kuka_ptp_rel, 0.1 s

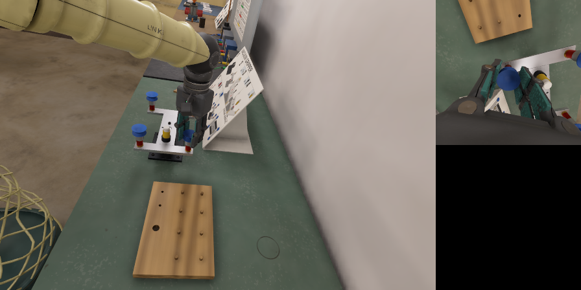R joints 128 19 47 86 -49 -70 -9, 822 -65 991, -1 0 -100, -81 59 1, 36. Torso joints 537. Camera 762 -584 1390, 21 75 -62, 98 -13 17

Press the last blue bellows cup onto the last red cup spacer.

PTP_REL {A1 -0.07, A2 -0.01, A3 0.00, A4 -0.09, A5 0.01, A6 -0.04, A7 -0.06}
GRIP(49.2)
